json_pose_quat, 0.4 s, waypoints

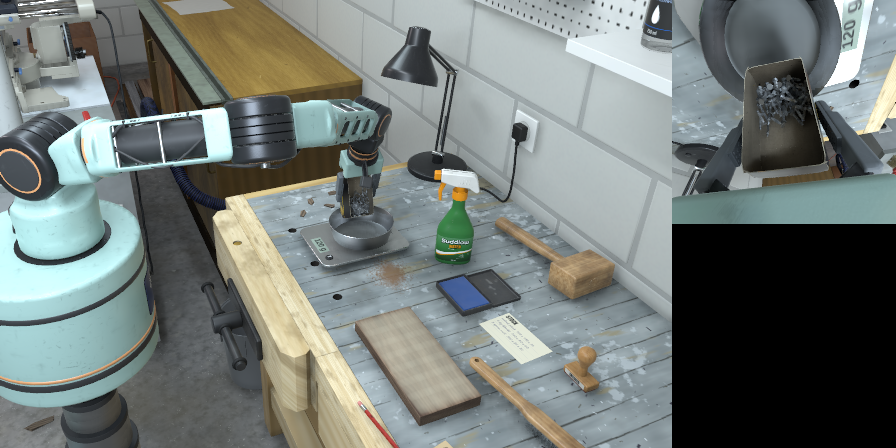R 665 58 969, 3 30 -95, -100 10 0, 72. Camera 97 -1148 1731, 33 78 -53, 92 -39 0
{"arm": {"position": [0.665, 0.058, 0.969], "rotation": [0.111, -0.665, 0.732, 0.101], "gripper": 0.072}}

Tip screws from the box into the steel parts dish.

{"arm": {"position": [0.663, 0.044, 0.966], "rotation": [0.236, -0.638, 0.702, 0.213], "gripper": 0.062}}
